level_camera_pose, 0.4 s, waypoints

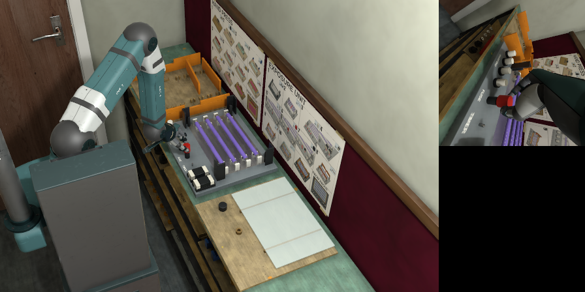R -121 1323 1420, 54 84 4, -7 0 100, 13, tips 15 26 124, 16 63 125, 7 45 63. Base. Camera 2225, 0 68 73, 100 0 0
R470831605554584504493500600013t500500500i500500500m500500500 B500500500

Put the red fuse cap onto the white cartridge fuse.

R470833605554584504493500600000t501510497i502489497
